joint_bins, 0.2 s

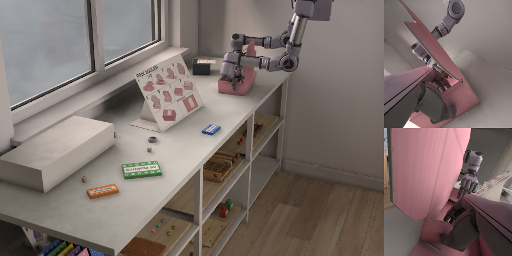R joints 10 0 81 50 -105 -76, 363 -121 821, -34 19 -92, 2 98 20, 25, tips 14 27 124, 22 68 125, 5 67 125, -13 67 121, -32 68 109. L joints 4 -3 89 56 -93 -88, 384 71 830, -1 -37 -93, 3 93 -37, 39, tips 15 -27 124, 24 -81 126, 5 -82 125, -11 -41 63, -27 -39 57. Torso joints 640. Base. Camera -43 2796 1793, 22 -89 -41, -97 -24 1

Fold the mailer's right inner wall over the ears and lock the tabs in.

119 133 143 137 137 123 77 128 127 128 128 129 128 128 129 128 128 130 128 128 130 128 128 128 128 128 128 128 111 128 130 129 128 128 128 128 129 128 128 129 131 128 129 130 128 128 128 128
